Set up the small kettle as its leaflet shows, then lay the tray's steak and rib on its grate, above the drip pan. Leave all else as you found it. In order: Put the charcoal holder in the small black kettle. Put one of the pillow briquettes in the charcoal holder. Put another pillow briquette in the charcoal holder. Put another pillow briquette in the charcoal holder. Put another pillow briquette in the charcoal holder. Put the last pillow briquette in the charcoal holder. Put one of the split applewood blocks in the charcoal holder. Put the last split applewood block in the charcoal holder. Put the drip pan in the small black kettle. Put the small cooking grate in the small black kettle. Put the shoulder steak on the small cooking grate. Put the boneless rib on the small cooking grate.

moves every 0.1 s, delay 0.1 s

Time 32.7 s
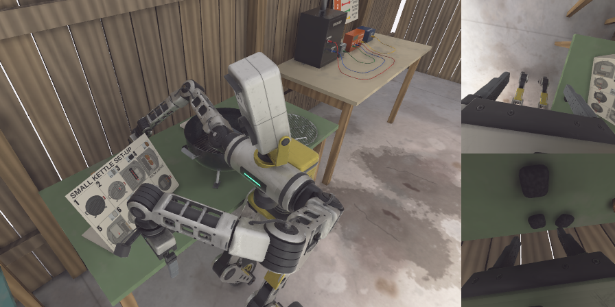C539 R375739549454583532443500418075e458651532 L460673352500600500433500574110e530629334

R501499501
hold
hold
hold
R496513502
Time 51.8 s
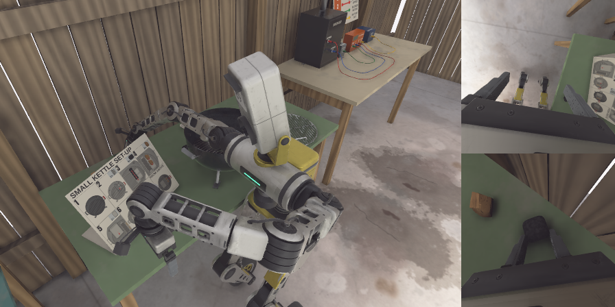C539 R355750540442581491484500599045e445664525 L460673352500600500433500574110e529629335

R516459483500502488500
R519460481500502487500
R520460479500502487500
R520459479499502486500
R519461480499502486500
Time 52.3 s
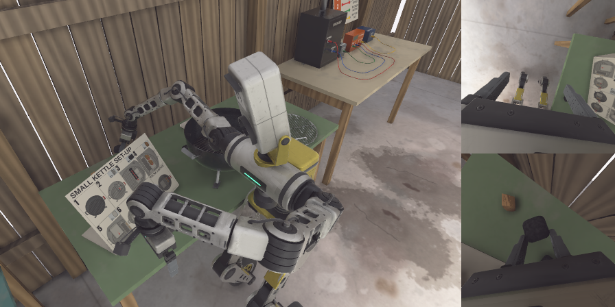C539 R365727531461592493488502599045e450643525 L460673352500600500433500574110e529629335

R518463481500502487500
R515470484500501489500
R511480489499501493500
R506490494499501496500
R502496498
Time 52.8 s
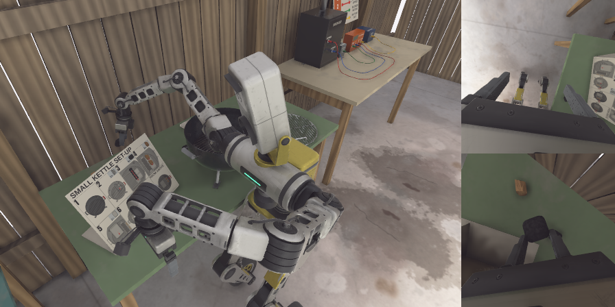C539 R373712523478597494492504600045e452633521 L460673352500600500433500574110e529629335

hold
hold
B499500499
B497500493
B492500482
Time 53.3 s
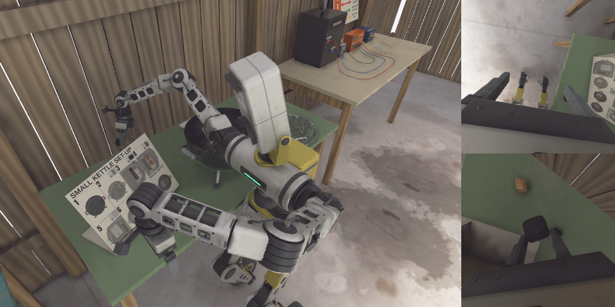C539 R374711524479598494493504600045e453633522 L460674353500600500434500575110e529629335

B486500469
R502500502 L500499502 B481501457
R502500502 B477501446
B473502438
R500500501 L500500501 B470502431
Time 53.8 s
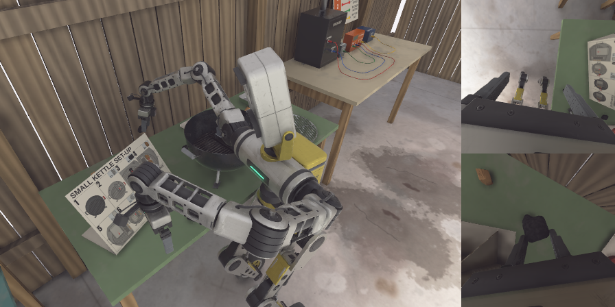C539 R401711558479598498510504599045e478633543 L455674375500600500448500585110e520629345

R501499501 B469502427
B468502425
R500500500 B468502426
B469502429
B472502434
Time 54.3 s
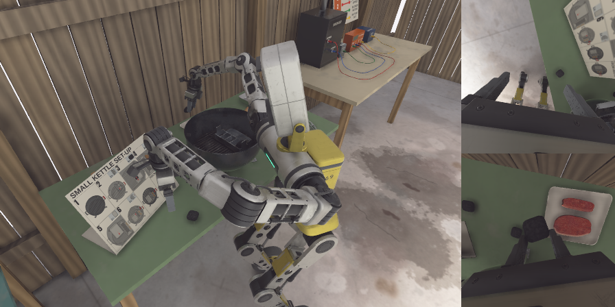C539 R455711603479598504537505593045e525633566 L456673412500600500473500596110e510629365

B475502441
B479501451
R499500499 B484501462
B489500474
R498500499 L499501498 B494500487
